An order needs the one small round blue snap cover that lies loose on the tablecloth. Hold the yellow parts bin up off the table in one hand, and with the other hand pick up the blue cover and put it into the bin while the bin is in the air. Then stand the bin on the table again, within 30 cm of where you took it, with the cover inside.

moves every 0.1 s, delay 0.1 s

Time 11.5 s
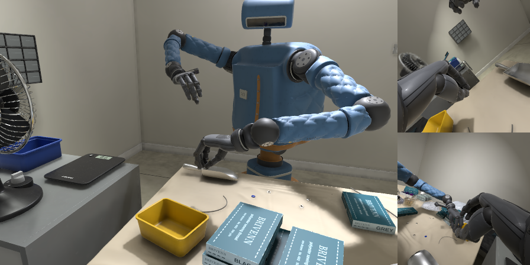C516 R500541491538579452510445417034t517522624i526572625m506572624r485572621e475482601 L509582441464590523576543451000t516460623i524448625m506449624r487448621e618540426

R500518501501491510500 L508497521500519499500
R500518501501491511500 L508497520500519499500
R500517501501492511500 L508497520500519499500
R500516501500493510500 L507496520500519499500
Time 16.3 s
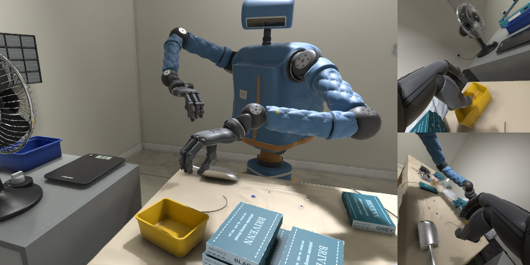C516 R499556492523589462546455423034t517522624i526572625m506572624r485572621e478481590 L498575411462589476576545547034t517479624i526428625m506428625r485428621e613550430

L495511491500482500500
L496512492500483501500
L497510495499487500500
L498507498499491500500
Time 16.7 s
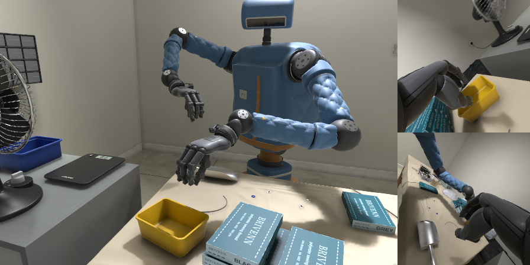C516 R499556492523589462546455423034t517522624i526572625m506572624r485572621e478481590 L497581407469589468561545565034t517479624i526428625m506428625r485428621e605559436

L500503500499495500500
L501501501500498500500
L500499501500499500500
hold
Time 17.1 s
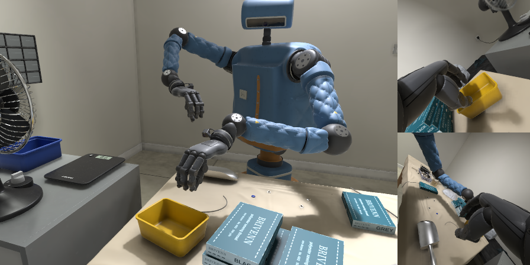C516 R499556492523589462546455423034t517522624i526572625m506572624r485572621e478481590 L496583406471589465556545569034t517479624i526428625m506428625r485428621e603561437

hold
hold
L500505499
L499513496
